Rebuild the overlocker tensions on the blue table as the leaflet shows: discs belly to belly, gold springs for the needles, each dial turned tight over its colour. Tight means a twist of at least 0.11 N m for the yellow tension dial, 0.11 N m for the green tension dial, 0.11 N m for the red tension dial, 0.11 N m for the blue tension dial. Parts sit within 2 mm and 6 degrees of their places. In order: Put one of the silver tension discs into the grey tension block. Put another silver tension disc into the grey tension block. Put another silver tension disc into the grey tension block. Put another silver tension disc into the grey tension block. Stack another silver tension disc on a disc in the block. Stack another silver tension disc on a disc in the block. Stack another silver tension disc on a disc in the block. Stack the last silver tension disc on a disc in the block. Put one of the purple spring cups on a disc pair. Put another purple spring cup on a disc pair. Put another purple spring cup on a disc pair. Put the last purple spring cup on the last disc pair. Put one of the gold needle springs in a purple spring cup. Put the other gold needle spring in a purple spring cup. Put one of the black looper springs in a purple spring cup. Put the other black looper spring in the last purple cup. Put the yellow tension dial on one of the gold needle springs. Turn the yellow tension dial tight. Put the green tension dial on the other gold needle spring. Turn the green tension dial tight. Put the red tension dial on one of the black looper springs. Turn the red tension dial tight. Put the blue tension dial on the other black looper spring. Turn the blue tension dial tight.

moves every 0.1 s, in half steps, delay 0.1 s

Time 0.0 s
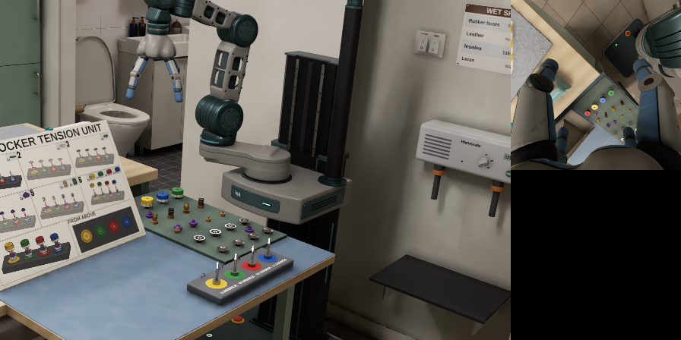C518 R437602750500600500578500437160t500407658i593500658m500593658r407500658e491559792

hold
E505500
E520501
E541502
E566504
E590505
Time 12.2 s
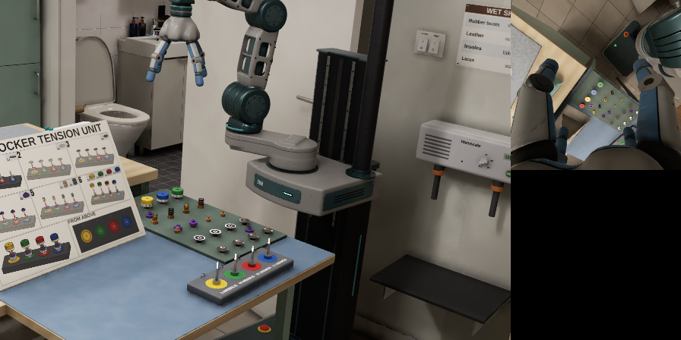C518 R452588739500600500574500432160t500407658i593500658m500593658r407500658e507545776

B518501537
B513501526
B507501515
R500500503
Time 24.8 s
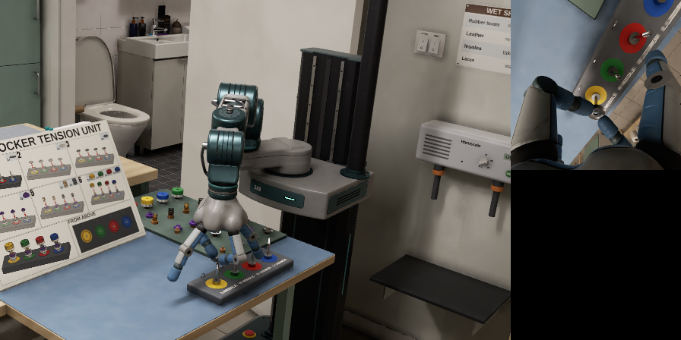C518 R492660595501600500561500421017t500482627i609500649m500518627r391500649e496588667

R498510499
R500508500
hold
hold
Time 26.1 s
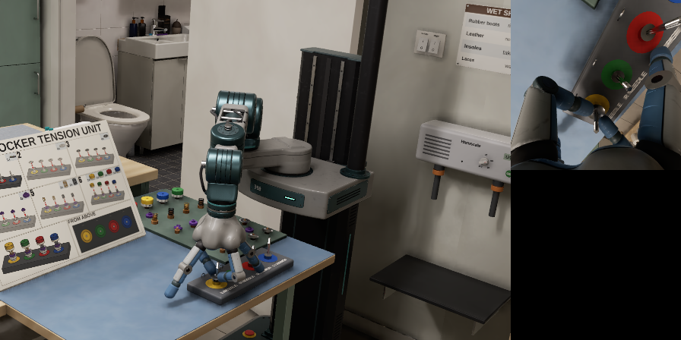C518 R492669595501600500561499421017t500483627i617500644m500518628r385500645e495593666

Ri501500499r497500498
Rr498500498
hold
Rt500499500i500500499m500500499r499500499
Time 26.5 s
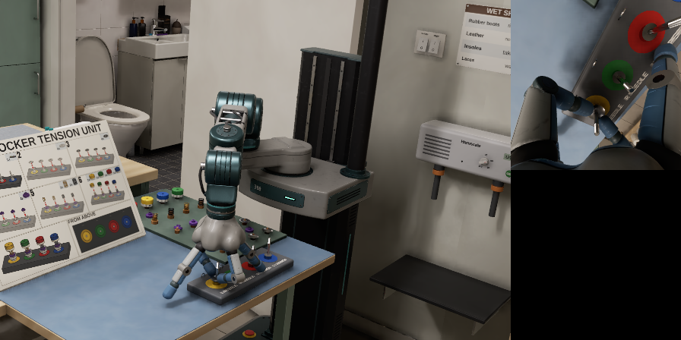C518 R492670595501600500561499421017t500483627i620500642m500518628r381500643e495593666

Rt500495501i502500498m500504500r498500498
Rt500491500i503500498m500509500r496500496
Rt500490500i501500499m500510500r496500496
Ri503500498
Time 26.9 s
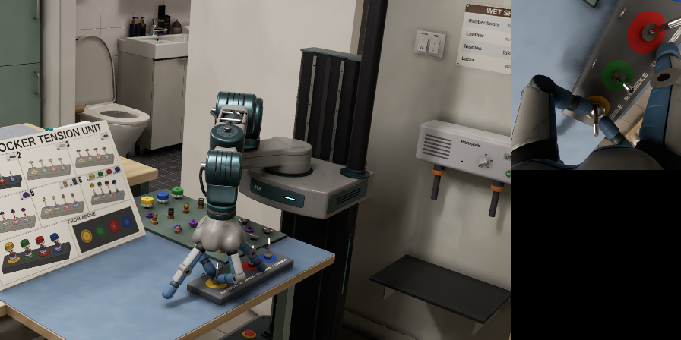C518 R492670595501600500561500421028t500476627i622500640m500523627r378500640e495593666

Rt500497500
hold
hold
R500494500
R500484500
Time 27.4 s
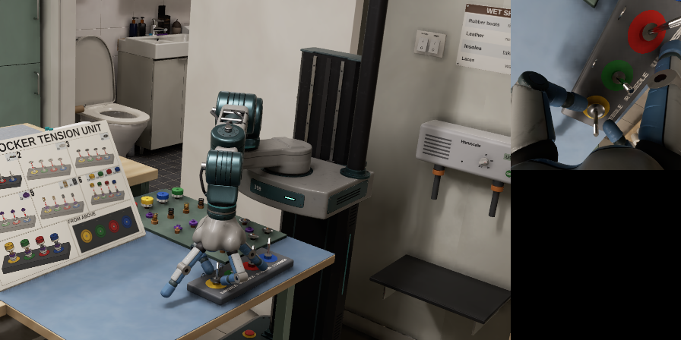C518 R492670595501600500561500421038t500472627i624500638m500528627r376500638e496593666

R500466500
R500446500
R500436503
R501434508e500476510
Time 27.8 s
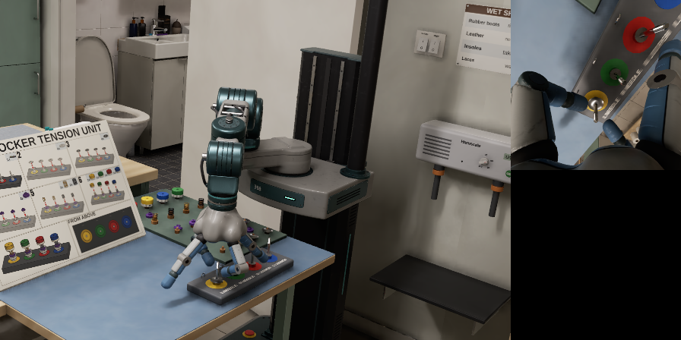C518 R492662595501600500561499421038t500472627i624500638m500528627r376500638e496588667

R505442529
R509454556
R515466581
R518480596503502500500
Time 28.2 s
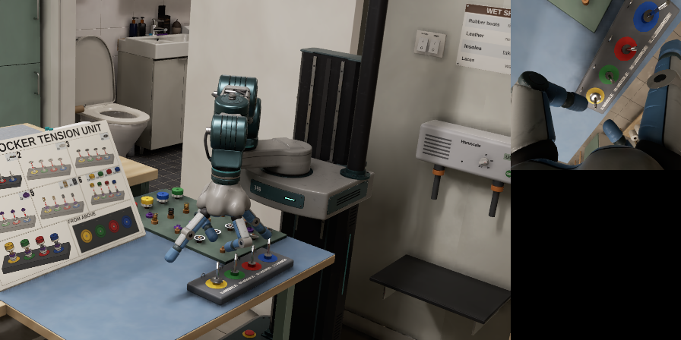C518 R494651603500600499561499421038t500472627i624500638m500528627r376500638e495580678

R520490603504502498500
R520496606e498462593
R520500606502500497500
R522504607
